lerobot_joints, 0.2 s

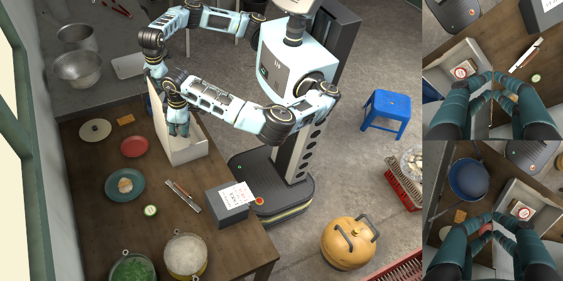R joints 106 24 -89 73 -78 101 108, 538 -113 202, 1 0 -100, -52 85 0, 0, tips 19 -8 131, 19 6 131, -19 7 131, -19 -7 131. L joints 107 26 -90 75 102 -101 -70, 534 122 202, 1 0 -100, 50 87 0, 0, tips 19 7 131, 19 -6 131, -19 -8 131, -19 6 132. Torso joints 575. Base. Camera 722 821 1012, -25 -59 -77, -92 39 0
{"right_j1.pos": 106.2, "right_j2.pos": 24.1, "right_j3.pos": -88.8, "right_j4.pos": 72.8, "right_j5.pos": -78.5, "right_j6.pos": 101.4, "right_j7.pos": 108.4, "right_grip.pos": 0, "right_thumb_x.pos": 18.6, "right_thumb_y.pos": -7.7, "right_thumb_z.pos": 130.6, "right_index_x.pos": 18.6, "right_index_y.pos": 6.2, "right_index_z.pos": 131.1, "right_middle_x.pos": -18.6, "right_middle_y.pos": 6.7, "right_middle_z.pos": 130.8, "right_ring_x.pos": -18.6, "right_ring_y.pos": -7.0, "right_ring_z.pos": 131.0, "left_j1.pos": 106.8, "left_j2.pos": 26.3, "left_j3.pos": -89.6, "left_j4.pos": 75.2, "left_j5.pos": 102.2, "left_j6.pos": -101.0, "left_j7.pos": -69.8, "left_grip.pos": 0, "left_thumb_x.pos": 18.7, "left_thumb_y.pos": 7.3, "left_thumb_z.pos": 130.8, "left_index_x.pos": 18.6, "left_index_y.pos": -6.1, "left_index_z.pos": 131.5, "left_middle_x.pos": -18.6, "left_middle_y.pos": -7.8, "left_middle_z.pos": 130.7, "left_ring_x.pos": -18.6, "left_ring_y.pos": 5.7, "left_ring_z.pos": 131.8, "t1.pos": 575.5, "forward.pos": 0.0, "left.pos": 0.0, "turn_left.pos": 0.0}

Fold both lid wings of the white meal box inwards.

{"right_j1.pos": 106.8, "right_j2.pos": 24.3, "right_j3.pos": -89.4, "right_j4.pos": 76.4, "right_j5.pos": -78.1, "right_j6.pos": 99.5, "right_j7.pos": 128.1, "right_grip.pos": 0, "right_thumb_x.pos": 18.6, "right_thumb_y.pos": -1.9, "right_thumb_z.pos": 127.8, "right_index_x.pos": 18.6, "right_index_y.pos": -1.9, "right_index_z.pos": 127.6, "right_middle_x.pos": -18.6, "right_middle_y.pos": -3.0, "right_middle_z.pos": 126.3, "right_ring_x.pos": -18.6, "right_ring_y.pos": 2.2, "right_ring_z.pos": 127.0, "left_j1.pos": 108.4, "left_j2.pos": 26.3, "left_j3.pos": -91.5, "left_j4.pos": 78.7, "left_j5.pos": 103.2, "left_j6.pos": -98.5, "left_j7.pos": -50.3, "left_grip.pos": 0, "left_thumb_x.pos": 18.7, "left_thumb_y.pos": 1.1, "left_thumb_z.pos": 128.4, "left_index_x.pos": 18.6, "left_index_y.pos": 5.5, "left_index_z.pos": 125.9, "left_middle_x.pos": -18.6, "left_middle_y.pos": 0.9, "left_middle_z.pos": 126.8, "left_ring_x.pos": -18.6, "left_ring_y.pos": -6.1, "left_ring_z.pos": 125.9, "t1.pos": 576.0, "forward.pos": -0.1, "left.pos": 0.0, "turn_left.pos": 0.0}
